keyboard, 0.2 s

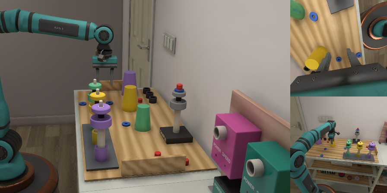R -172 450 1461, 0 100 0, -99 0 -15, 50. Base. Camera 1436, 1 33 94, 100 -4 0

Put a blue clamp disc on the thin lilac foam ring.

> d2 f28 w36 q1
